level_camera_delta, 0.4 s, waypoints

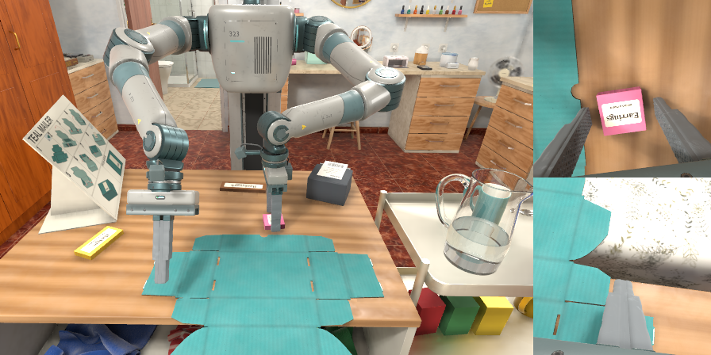R -198 470 474, -1 85 -52, -100 0 1, 0. L 23 525 753, 0 100 0, -12 0 99, 80. Base. Camera 547, 0 47 88, 100 -1 0

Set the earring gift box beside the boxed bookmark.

R499500501500500500502 L500510500499500501500 B500500500
